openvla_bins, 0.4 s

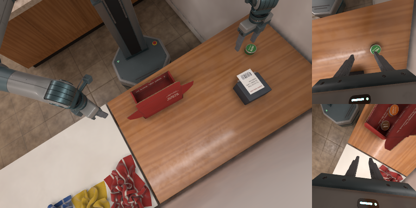R -244 37 765, 16 26 95, 79 55 -28, 38. L 450 -303 869, 19 32 93, 87 -49 -1, 79. Base. Camera 922, -16 -26 -95

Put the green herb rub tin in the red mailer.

128 128 128 128 128 128 76 155 117 130 128 128 128 157 128 128 128
